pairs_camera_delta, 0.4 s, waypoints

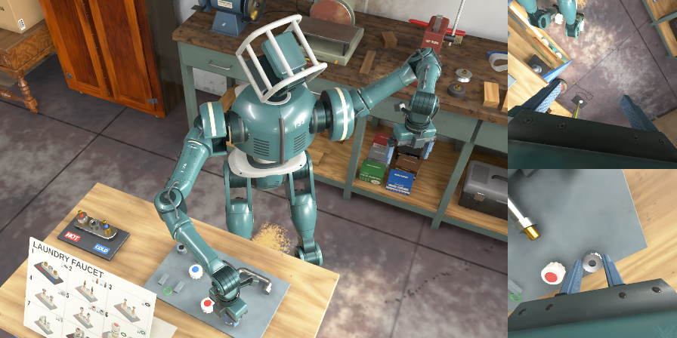R -71 437 1441, 1 69 73, 71 51 -49, 36. L 468 -38 1498, 1 69 72, 98 -13 12, 110. Base. Camera 1384, -1 -69 -72

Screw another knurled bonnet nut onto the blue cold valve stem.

R: position x=-23 y=-47 z=-26 rotation rx=+0.1 ry=+0.0 rz=+0.1 grip=-35 | L: position x=+0 y=+0 z=+0 | base forward=+0 left=+0 turn_left=+0.0
